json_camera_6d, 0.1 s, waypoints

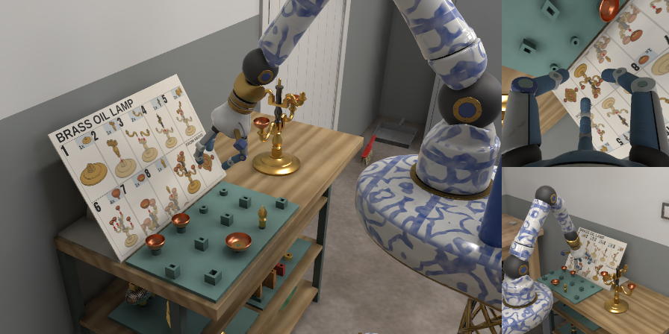R -88 -24 1168, -43 71 56, -86 -51 -2, 53, tips 0 -35 146, 30 18 146, -30 17 146. Base. Camera 712, 1 -87 -49
{"arm": {"position": [-0.088, -0.024, 1.168], "rotation": [-0.270, 0.491, -0.828, -0.862, -0.506, -0.019], "gripper": 0.053, "thumb": [0.000, -0.035, 0.146], "index": [0.030, 0.018, 0.146], "middle": [-0.030, 0.017, 0.146]}, "base": [0.000, 0.000, 0.000]}

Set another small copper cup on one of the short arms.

{"arm": {"position": [-0.138, 0.045, 1.127], "rotation": [-0.258, 0.457, -0.851, -0.932, -0.351, 0.094], "gripper": 0.052, "thumb": [0.000, -0.035, 0.146], "index": [0.030, 0.017, 0.146], "middle": [-0.029, 0.017, 0.146]}, "base": [0.000, 0.000, 0.001]}
